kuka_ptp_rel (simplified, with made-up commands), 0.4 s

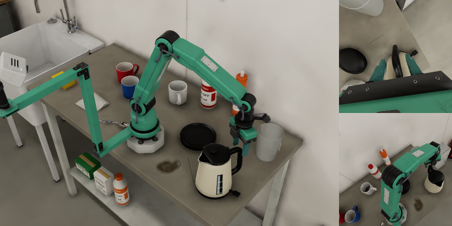R joints -13 18 103 60 126, 428 99 1113, 0 0 -100, 92 -38 0, 53. Camera 939 -808 2152, -53 55 -65, 73 68 -2

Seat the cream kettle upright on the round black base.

PTP_REL {A1 -0.01, A2 2.40, A3 1.89, A4 -4.28, A5 0.01}
